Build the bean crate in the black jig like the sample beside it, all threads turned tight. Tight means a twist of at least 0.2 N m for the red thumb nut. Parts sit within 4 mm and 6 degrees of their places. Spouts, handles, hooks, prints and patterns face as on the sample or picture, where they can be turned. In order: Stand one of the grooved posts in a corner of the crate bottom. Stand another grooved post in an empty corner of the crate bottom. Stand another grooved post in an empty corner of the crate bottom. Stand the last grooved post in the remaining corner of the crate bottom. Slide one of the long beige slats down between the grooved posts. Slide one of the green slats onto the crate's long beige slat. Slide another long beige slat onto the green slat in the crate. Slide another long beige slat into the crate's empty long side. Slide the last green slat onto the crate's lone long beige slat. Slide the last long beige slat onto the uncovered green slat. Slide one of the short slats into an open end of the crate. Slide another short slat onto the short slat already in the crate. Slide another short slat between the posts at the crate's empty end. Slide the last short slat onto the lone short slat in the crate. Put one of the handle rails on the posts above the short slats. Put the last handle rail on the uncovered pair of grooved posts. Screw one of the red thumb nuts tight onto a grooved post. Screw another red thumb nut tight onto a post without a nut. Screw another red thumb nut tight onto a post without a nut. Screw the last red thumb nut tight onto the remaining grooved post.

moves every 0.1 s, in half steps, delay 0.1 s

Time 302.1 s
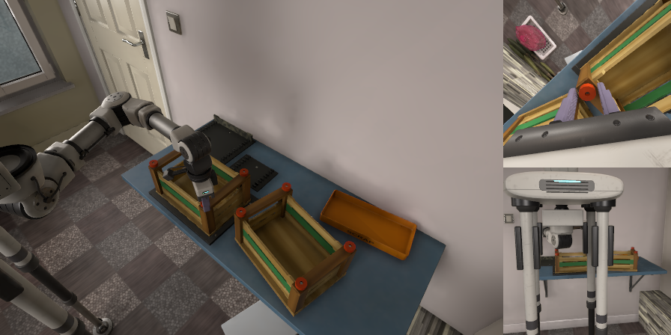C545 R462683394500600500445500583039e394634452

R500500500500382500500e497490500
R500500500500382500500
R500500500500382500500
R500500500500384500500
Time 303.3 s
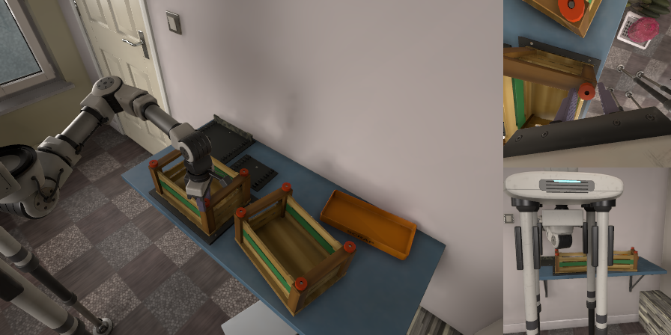C545 R462683394500600500500500400039e392619450

R500500500500382500500
R501500498500384500500
R500500500500384500500
R500500500500382500500e497496500
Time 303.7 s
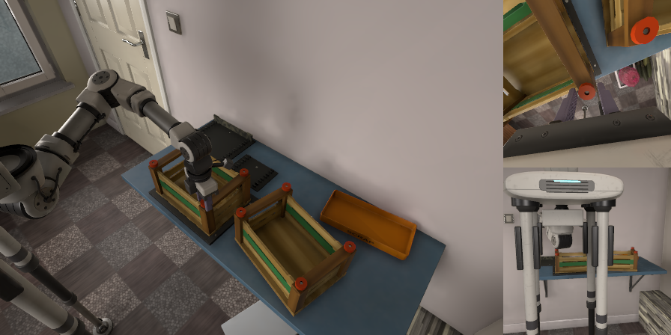C545 R462683394500600500575501434039e392613448

R500500500498382499500e500512503
R500500500500382500462
R500500500500382500500
R500498500500394500500
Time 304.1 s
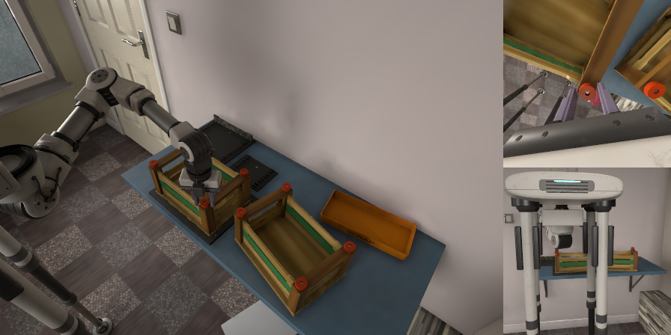C545 R462683394500600500599500513030e392611447

R500500500500434500500
R499500502500486500500
R499500502500548500500
R499500502500596500500e503536513
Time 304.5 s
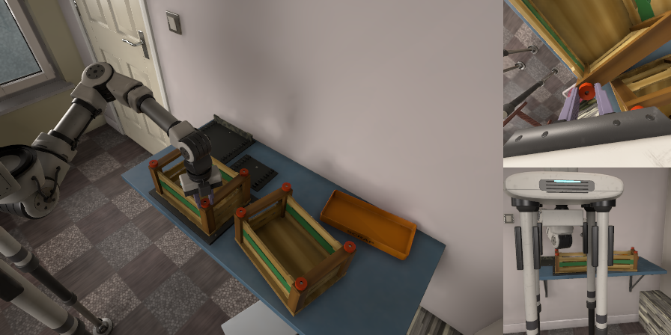C545 R462683394500600500596500528028e391609447

R499500502500618500500
R500500500500620500500
R500500500500618500500
R500500500500618500500
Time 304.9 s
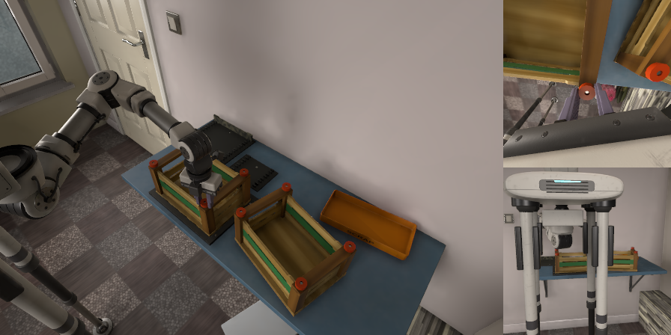C545 R462683394500600500584500446028e392617449

R499500502501620498500
R500500500501620498500
R500500500500618500500
R500500500500618500500e506534505
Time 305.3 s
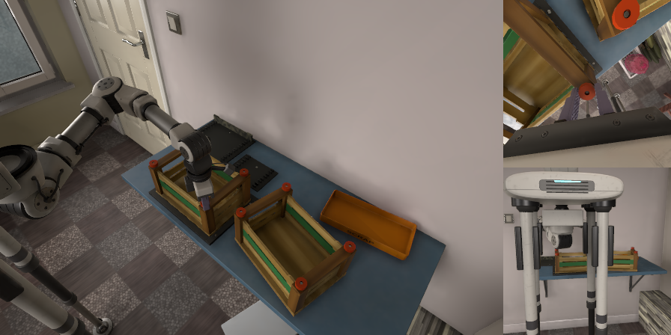C545 R462683394500600500514500401028e393623450

R500502500500620500500
R500502500500620500500
R500502500500620500500
R498502499500620500500
